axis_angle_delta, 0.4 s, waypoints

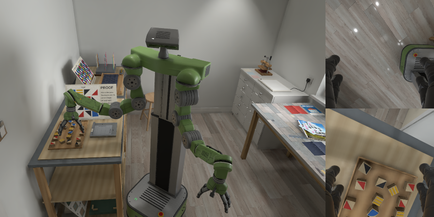R 389 -487 149, 23 9 -97, 87 -46 17, 126, tips 18 -74 147, 18 74 147, -18 74 147, -18 -74 147. L 346 532 141, 0 0 -100, 0 -100 0, 126, tips 18 74 147, 18 -74 147, -18 -74 147, -18 74 147. Base. Camera 1140 672 1094, -74 -44 -50, -53 84 5

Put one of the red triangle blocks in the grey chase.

right position: -3.1 -6.5 -2.2; rotation: 0.27 0.14 -0.95 13.0; thumb: 0.0 0.0 0.0; index: 0.0 0.0 0.0; middle: 0.0 0.0 0.0; ring: 0.0 0.0 0.0
left position: 0.0 0.0 0.0; rotation: 0.94 -0.34 0.01 0.1
base: 0.0 0.0 0.0
